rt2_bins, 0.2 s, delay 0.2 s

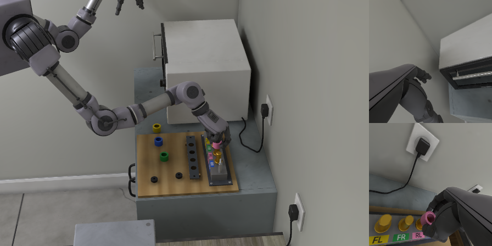R 550 -525 98, 0 0 -100, 50 -86 0, 27, tips 15 27 124, 22 69 125, 5 68 125, -12 42 56, -28 39 51. L 616 192 328, 0 0 -100, -100 0 0, 96, tips 15 12 123, 26 -105 124, 5 -106 125, -16 -106 122, -40 -102 103. Base. Camera -442 -1766 1354, 45 66 -59, 82 -57 0

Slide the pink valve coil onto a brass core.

0 128 128 118 128 128 128 224 128 128 128 128 128 128 128 128 128 128 128 128 128 128 128 128 128 128 128 128 128 0 128 128 128 128 128 128 128 128 128 128 128 128 128 128 128 128 128 128
